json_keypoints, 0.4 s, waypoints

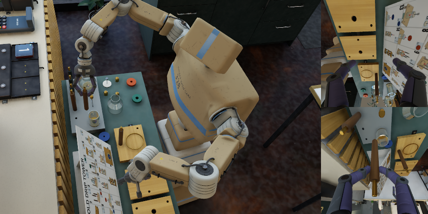R 509 -190 235, 17 47 -86, -95 32 0, 15, tips 0 -16 145, 0 16 146. L 412 263 178, -2 -17 -98, 99 -11 0, 90, tips 0 53 146, 0 -53 146. Base. Camera 614 665 1436, -29 -47 -83, -93 35 13
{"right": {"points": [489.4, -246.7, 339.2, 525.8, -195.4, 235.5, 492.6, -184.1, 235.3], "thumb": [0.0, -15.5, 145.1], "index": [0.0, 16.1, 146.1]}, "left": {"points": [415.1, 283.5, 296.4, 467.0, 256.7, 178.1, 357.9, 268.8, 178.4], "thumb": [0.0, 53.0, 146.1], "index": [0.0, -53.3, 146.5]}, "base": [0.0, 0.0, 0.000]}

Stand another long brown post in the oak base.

{"right": {"points": [370.4, -147.9, 314.3, 393.0, -91.1, 210.4, 373.3, -86.9, 210.5], "thumb": [0.0, 5.6, 134.4], "index": [0.0, -16.8, 128.0]}, "left": {"points": [414.7, 283.5, 296.6, 466.7, 256.7, 178.3, 357.6, 268.8, 178.5], "thumb": [0.0, 53.2, 146.0], "index": [0.0, -53.0, 146.1]}, "base": [0.2, 0.1, 0.000]}
